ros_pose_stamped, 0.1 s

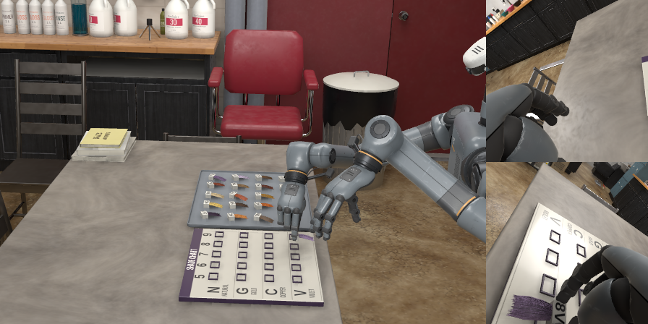R 553 136 821, 0 4 -100, 17 99 4, 11, tips 17 27 123, 25 64 125, 6 45 64, -14 43 57. L 434 443 1003, 0 0 -100, -71 -70 0, 96, tips 17 13 122, 29 -106 123, 6 -107 125, -18 -107 121. Base. Camera 423 1806 1633, 15 -93 -34, -98 -17 2
right_pose: {position: {x: 0.5530, y: 0.1359, z: 0.8211}, orientation: {x: -0.083, y: -0.996, z: -0.018, w: 0.002}}
right_gripper: {position: 0.0106}
right_thumb: {thumb_x: 0.0170, thumb_y: 0.0274, thumb_z: 0.1232}
right_index: {index_x: 0.0251, index_y: 0.0641, index_z: 0.1247}
right_middle: {middle_x: 0.0056, middle_y: 0.0449, middle_z: 0.0638}
right_ring: {ring_x: -0.0135, ring_y: 0.0425, ring_z: 0.0567}
left_pose: {position: {x: 0.4340, y: 0.4427, z: 1.0032}, orientation: {x: -0.922, y: 0.387, z: 0.001, w: 0.000}}
left_gripper: {position: 0.0960}
left_thumb: {thumb_x: 0.0170, thumb_y: 0.0127, thumb_z: 0.1220}
left_index: {index_x: 0.0291, index_y: -0.1060, index_z: 0.1235}
left_middle: {middle_x: 0.0056, middle_y: -0.1069, middle_z: 0.1246}
left_ring: {ring_x: -0.0180, ring_y: -0.1070, ring_z: 0.1210}
base: {forward: 0.0000, left: 0.0000, turn_left: 0.000}

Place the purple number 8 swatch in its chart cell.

right_pose: {position: {x: 0.5535, y: 0.1349, z: 0.8012}, orientation: {x: -0.090, y: -0.996, z: -0.019, w: 0.001}}
right_gripper: {position: 0.0000}
right_thumb: {thumb_x: 0.0201, thumb_y: 0.0385, thumb_z: 0.1210}
right_index: {index_x: 0.0241, index_y: 0.0533, index_z: 0.1215}
right_middle: {middle_x: 0.0056, middle_y: 0.0450, middle_z: 0.0638}
right_ring: {ring_x: -0.0134, ring_y: 0.0426, ring_z: 0.0567}
left_pose: {position: {x: 0.4342, y: 0.4423, z: 1.0030}, orientation: {x: -0.922, y: 0.388, z: 0.001, w: 0.000}}
